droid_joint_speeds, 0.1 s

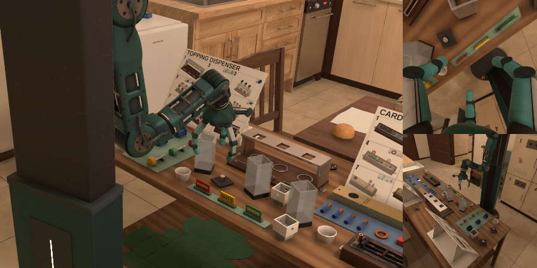R joints 25 1 117 21 -84 151, 410 -112 176, 0 0 -100, -99 -14 0, 97, tips 0 -57 153, 49 28 153, -49 28 153. Torso joints 779. Base. Camera -843 -679 883, 81 40 -43, 47 -88 6

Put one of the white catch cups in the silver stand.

[0.01, -0.03, 0.06, 0.01, -0.01, -0.01, 0.34, 0.000, 0.000, 0.000, 0.000, 0.000, 0.000, 0.000, 0.000, 0.000, 0.000, 0.270, -0.005, -0.41]
